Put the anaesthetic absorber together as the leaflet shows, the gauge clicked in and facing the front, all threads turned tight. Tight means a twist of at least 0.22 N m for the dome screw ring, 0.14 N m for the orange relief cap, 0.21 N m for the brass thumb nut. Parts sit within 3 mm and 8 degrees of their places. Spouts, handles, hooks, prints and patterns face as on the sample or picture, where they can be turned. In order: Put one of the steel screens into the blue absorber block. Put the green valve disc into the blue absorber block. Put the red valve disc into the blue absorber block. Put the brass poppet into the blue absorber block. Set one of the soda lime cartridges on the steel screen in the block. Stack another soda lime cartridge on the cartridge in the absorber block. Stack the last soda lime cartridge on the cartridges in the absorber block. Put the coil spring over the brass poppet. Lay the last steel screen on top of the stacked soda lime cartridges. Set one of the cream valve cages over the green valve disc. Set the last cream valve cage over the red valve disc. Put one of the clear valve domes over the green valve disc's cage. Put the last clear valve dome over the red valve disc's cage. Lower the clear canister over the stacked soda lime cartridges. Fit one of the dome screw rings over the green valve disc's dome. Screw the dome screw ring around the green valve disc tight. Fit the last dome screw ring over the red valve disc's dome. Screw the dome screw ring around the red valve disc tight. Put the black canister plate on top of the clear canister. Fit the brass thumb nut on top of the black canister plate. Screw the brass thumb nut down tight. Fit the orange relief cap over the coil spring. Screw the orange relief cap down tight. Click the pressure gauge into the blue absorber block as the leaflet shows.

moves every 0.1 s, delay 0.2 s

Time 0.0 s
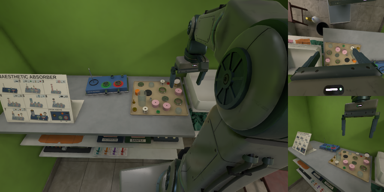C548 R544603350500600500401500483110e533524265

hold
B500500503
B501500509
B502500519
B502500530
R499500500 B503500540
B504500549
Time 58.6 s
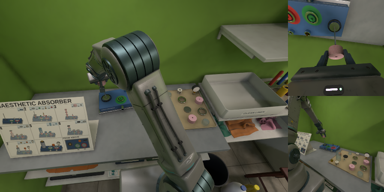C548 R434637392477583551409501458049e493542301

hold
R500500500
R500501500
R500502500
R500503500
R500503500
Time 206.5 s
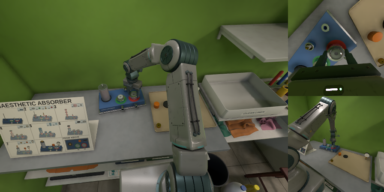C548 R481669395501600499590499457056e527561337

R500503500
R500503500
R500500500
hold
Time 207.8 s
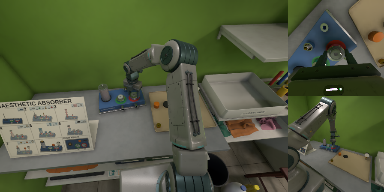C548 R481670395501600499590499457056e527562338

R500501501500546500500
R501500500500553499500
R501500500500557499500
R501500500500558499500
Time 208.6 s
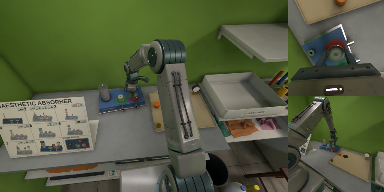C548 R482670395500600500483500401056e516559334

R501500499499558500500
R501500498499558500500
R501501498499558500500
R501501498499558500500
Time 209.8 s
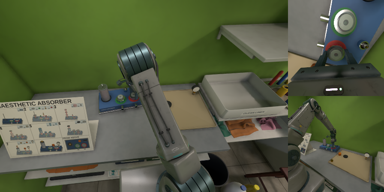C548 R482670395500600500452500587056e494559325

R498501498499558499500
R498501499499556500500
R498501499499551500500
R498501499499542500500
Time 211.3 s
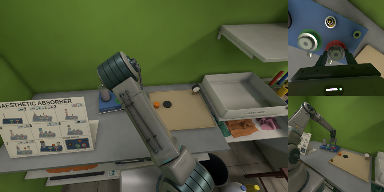C548 R482670395501600500573499568056e481564320

R500500500499487501500
R500501500499472501500
R500500500500457500500
R500500500501449500500
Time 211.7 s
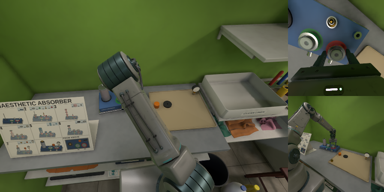C548 R482671395501600500569500573064e482564321

R499499499501445500500
R501500500500444500500
R501500500500444500500
R500499501500444500500
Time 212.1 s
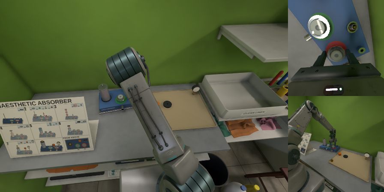C548 R482671395501600500508500600064e488561322

R500499500500445500500
R500500500500445501500
R501500500500444501500
R501499500500444500500
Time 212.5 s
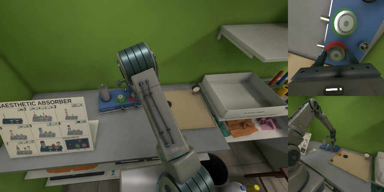C548 R482671395501600500435500576064e495559325

R500499500501444500500
R500500500500444500500
R501500500500444500500
R500500500500444500500
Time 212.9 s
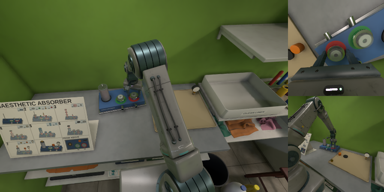C548 R482670395500600501400500507064e503557328

R500500499500444500500
R500500499500445500500
R501500500500445500500
R500500500500444500500
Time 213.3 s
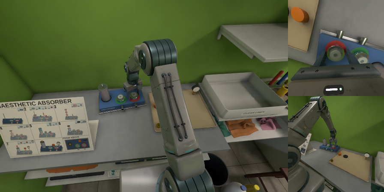C548 R482671395500600500425500434064e510557331

R500500500500444500500
R500499500501444500500
R501499500501444500500
R501500500500444500500
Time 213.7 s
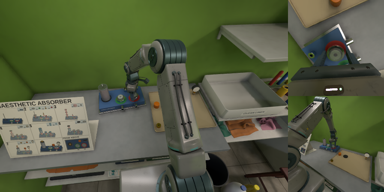C548 R482671395500600500494500400064e518559334

R501500500500444500500
R500500500500445500500
R500499500500450500500
R500500500500457500500
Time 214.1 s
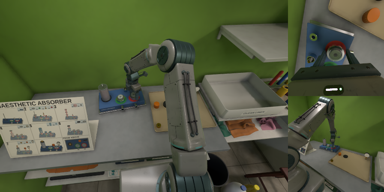C548 R482671395500600500567500426064e525561337

R500500500500472500500
R500500500500488500500
hold
hold
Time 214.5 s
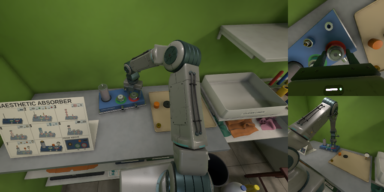C548 R482670395500600500597500476064e530563339

R501500500500501500460
R501500500500500500460
R501500499500500500490
R501500499500500500490
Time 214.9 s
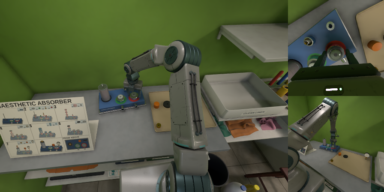C548 R482670395500600500598500478056e530563339

R501500499500501500490
R501500499500513500500
R501500499500529500500
R501500499500544500500
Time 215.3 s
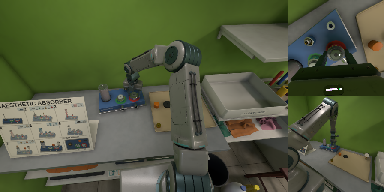C548 R482670395500600500597500477056e530563339

R501500499500553500500
R501500499500558500500
R501500499500559500500
R501500499499560500500
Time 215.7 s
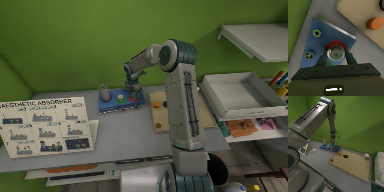C548 R482670395500600500565500424056e525561337

R501500499499560500500
R501500499500559500500
R501500499499559500500
R501500499499559500500
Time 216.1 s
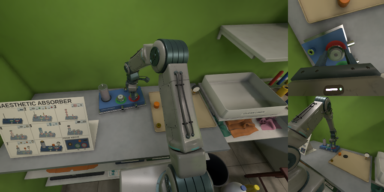C548 R482670395500600500488500401056e518559334

R501500499499559500500
R500500499499559500500
R500500499499559500500
R500500499499559501500
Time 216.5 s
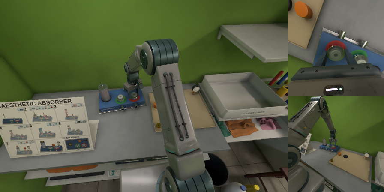C548 R482671395500600501419500441056e511557331

R500500499499559501500
R500500499499558501500
R500500499499558501500
R500501499500558501500
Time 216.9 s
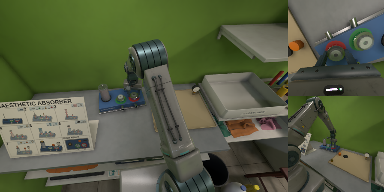C548 R482671395501600500402500520056e503558328

R500501499500559500500
R500501499500558500500
R500501499500558500500
R500501499500558500500
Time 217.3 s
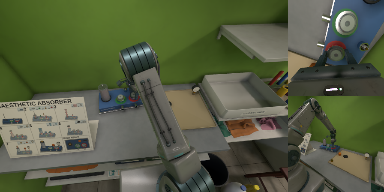C548 R482671395500600500448500585056e496559325

R500501499499558500500
R500501499499553500500
R500501499499545500500
R500501499499529500500
